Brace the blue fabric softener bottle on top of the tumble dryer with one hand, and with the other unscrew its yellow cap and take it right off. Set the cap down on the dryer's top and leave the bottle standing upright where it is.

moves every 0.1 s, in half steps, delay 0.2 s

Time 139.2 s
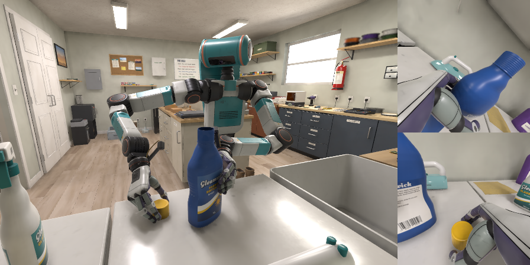C514 R472584375557582490483499401067t515506622i524589623m506589623r492530571l482531563e409520472 L507558375428517433432500573085t515500622i521398620m504403623r487405620l473407603e593559466

Rr500501503
Rr500501503l500501502
Rr499501503l500501502 Lt500501500r500499500
R502496501 L504498502
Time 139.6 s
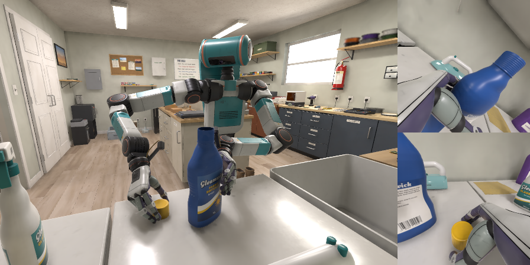C514 R472584375557582490483499401068t515506622i524589623m506589623r492531576l482531568e409520472 L507558375428517433432500573093t515509622i521396619m504395623r487397620l472399599e593559466

R500486500l500501502 L511496509m500501500
R499474502l500501502 L523494522
R498460505 L537490534e534524531
R496446509 L548486544
R488438517 L556482552
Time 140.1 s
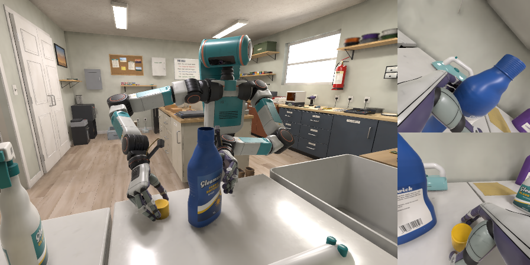C514 R472582375557582490483499401068t515506622i524589623m506589623r491532578l482532570e409520473 L510558377428517433432500573093t515509622i521396619m504396623r487396620l472399599e596560468

R483436523 L560478556e567506532
R477440531e501536551 L561474559i500501500
R475446535e503540552 L558472555e553516548
R477458531 L547476546e537520545
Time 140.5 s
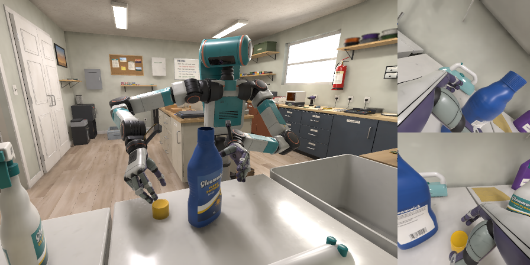C514 R470569379557582490483499401068t515506622i524589623m506589623r491532578l482532570e408523481 L522554388428517432431500573093t515509622i521396619m504396623r487396620l472399599e608564476

R482474525 L532482532
R490488513 L518488515
hold
hold
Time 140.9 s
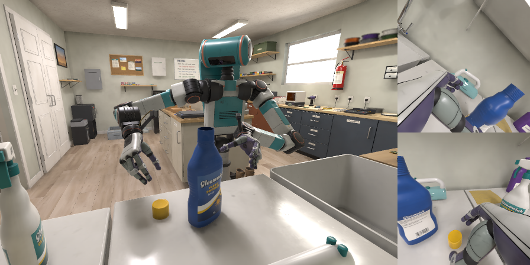C514 R465560385557582490483499401068t515506622i524589623m506589623r491532578l482532570e409530490 L532549398428517433432500573093t515509622i521398619m504396623r487396620l472399599e618566484

hold
hold
hold
hold
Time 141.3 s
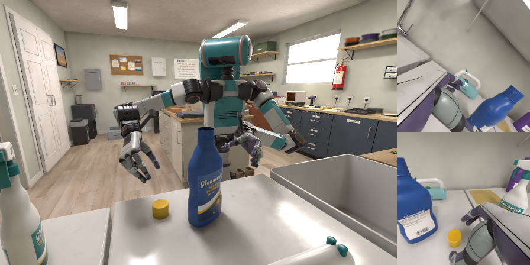C514 R464560386557582490483499401068t515506622i524589623m506589623r491532578l482532570e409530491 L533549398428517433432500573093t515509622i521398619m504396623r487396620l472399599e618566484

hold
hold
hold
hold
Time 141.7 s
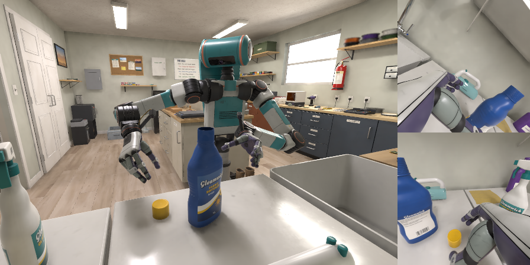C514 R464560386557582490483499401068t515506622i524589623m506589623r491532578l482532570e409530491 L533549398428517433432500573093t515509622i521398619m504396623r487396620l472399599e618566484

done
